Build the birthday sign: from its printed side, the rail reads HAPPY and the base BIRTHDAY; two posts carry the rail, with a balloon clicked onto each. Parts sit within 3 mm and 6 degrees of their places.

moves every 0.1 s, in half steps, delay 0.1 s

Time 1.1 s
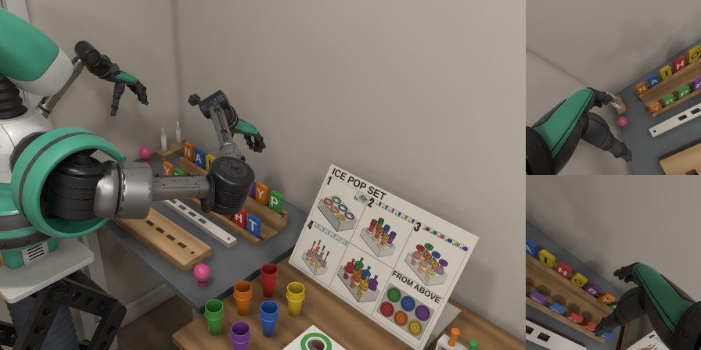C532 R489691578500600499567501574096t515488623i521606624m504606625r487607622l472604602e488649476 L403676625500600501433501426096t515512623i521394624m504394625r487393622l472396602e332681570

hold
R503490502503500499500
R506476506506502499500
R510460511510502499500
R510448514513502501500
R515440514515504502500
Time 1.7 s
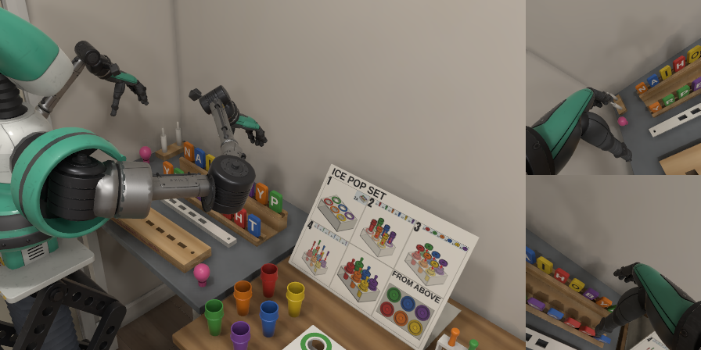C532 R491684581500600505568496574096t515488623i521606624m504606625r487607622l472604602e489647476 L403676625500600501433501426096t515512623i521394624m504394625r487393622l472396602e332681570

R513438513514504500500
R512444510514502500500
R511452509512502500500
R508468505507502500500
hold
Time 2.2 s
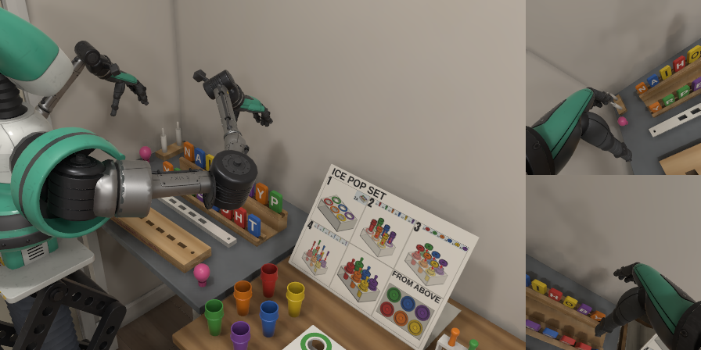C532 R494671584500599516570489571096t515488623i521606624m504606625r487607622l472604602e490644475 L403676625500600501433501426096t515512623i521394624m504394625r487393622l472396602e332681570

hold
hold
B500499499
B497495495
B493486488
R500498496 B489476479
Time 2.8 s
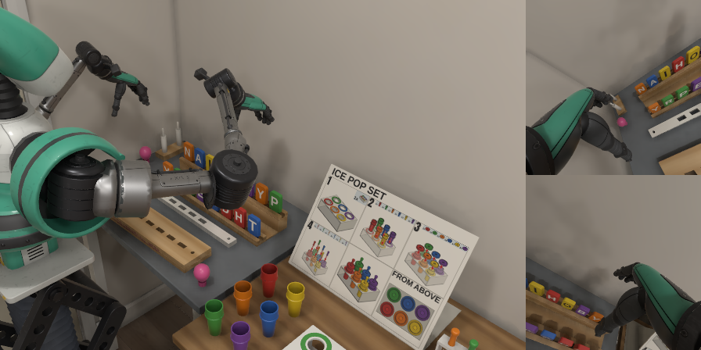C532 R496671581500599515571489570096t515488623i521606624m504606625r487607622l472604602e491644471 L405677624500600500432501427096t515512623i521394624m504394625r487393622l472396602e334681568

B485468472
B480461466
B477456461
B477454458
B477454458
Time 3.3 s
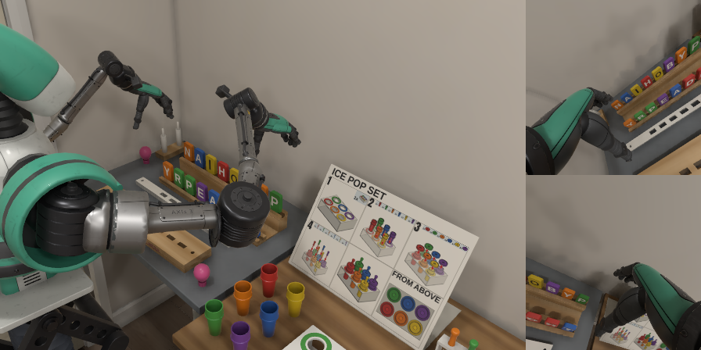C532 R516671544502599516579489561096t515488623i521606624m504606625r487607622l472604602e497644437 L431676597500600501423501436096t515512623i521394624m504394625r487393622l472396602e353681552

B477455460
B479459464
B483466469
B487473476
B491482484
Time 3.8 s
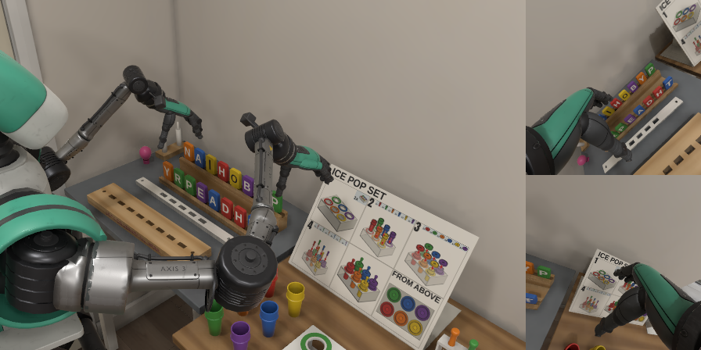C532 R529671509504599516585488551096t515488623i521606624m504606625r487607622l472604602e498644408 L451675571500600501417501445096t515512623i521394624m504394625r487393622l472396602e367681537

hold
hold
hold
hold
hold
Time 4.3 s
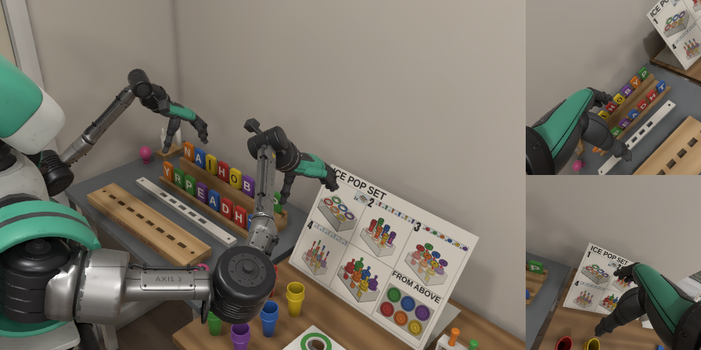C532 R530671505504599515586489550096t515488623i521606624m504606625r487607622l472604602e498644400 L453676569500600501416501446096t515512623i521394624m504394625r487393622l472396602e371681533

hold
hold
Li501500500r500508501l500501501
Li502500500m501500500r500538496l502520507
Li502500500m502500500r502563471l505552498
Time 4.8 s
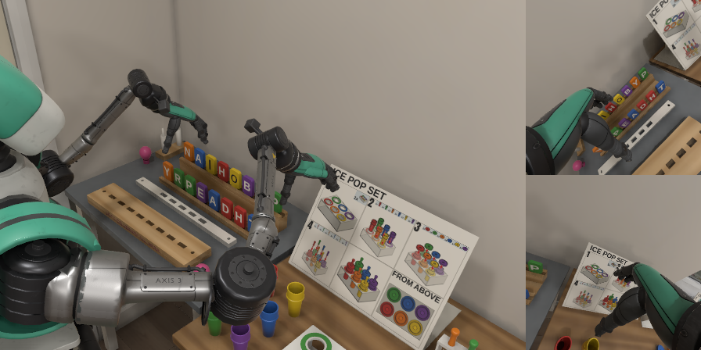C532 R531671504504599515586489550096t515488623i521606624m504606625r487607622l472604602e498644400 L453676568500600501416501446096t515512623i522395624m504394625r487407623l472401605e371681533

Lr502553450l507562471
Lr502526452l505541452
Lr501505473l502514462
Ll500500483
hold
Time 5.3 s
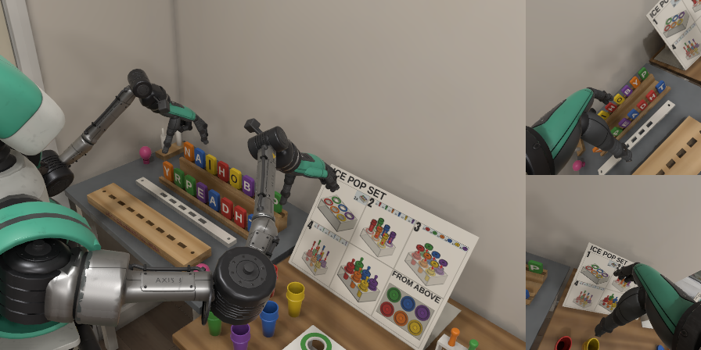C532 R531671504504599515586489550096t515488623i521606624m504606625r487607622l472604602e498644400 L453676568500600501416501446096t515512623i523394624m506394625r490460568l478462562e371681533

L512508508500498500500t500495501i501509501m500506500r500499499l501499498
L531522518500496500500t500489501i501514501m500511500r500499499
L557538529500492500500t500489501i500514500m500512500
L575552538500490500500t500488500i500511500m500512500l500500499
L588560544500488500500t500488500i500512500m500512500
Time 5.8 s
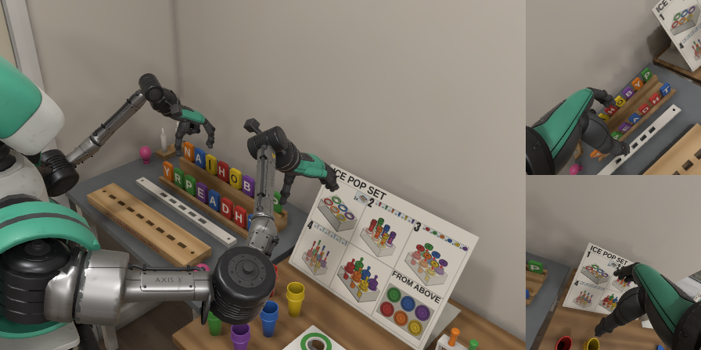C532 R531671504504599515586488550096t515488623i521606624m504606625r487607622l472604602e498644400 L463683573500600500418500442075t515500624i524411625m506407625r490460566l479461560e377680533

L591564546500486500500t500487500i500513500m500512500
L593564547501486498500t500487500i500512500m500512500
L593564547503486499500t500489500i500512500m501512500
L590566548503486499500t500490500i500510500m501512500
L587566546501486498500t500491500i500505500m500511500
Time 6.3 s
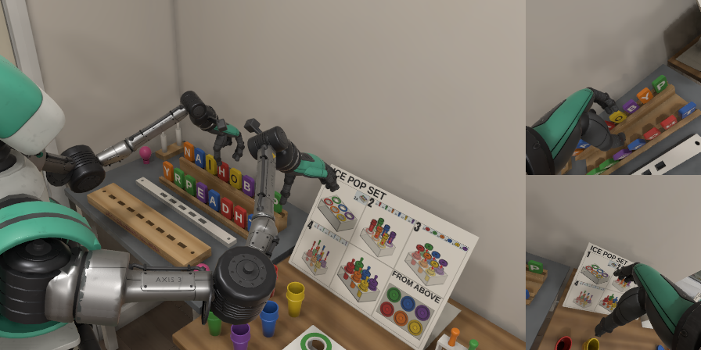C532 R531671504504599515586488550096t515488623i521606624m504606625r487607622l472604602e498644400 L486699586499600499426499433038t515481624i524430625m507426625r490460566l479461560e397674531

L570560535501488498500t500492500i500503500m500505500
L542546520504492498500t500497500m500503500
L518530509504494498500
Lt500496499i500503499m500504499r500500499
Lt500498500i500501500m500501500r500501500
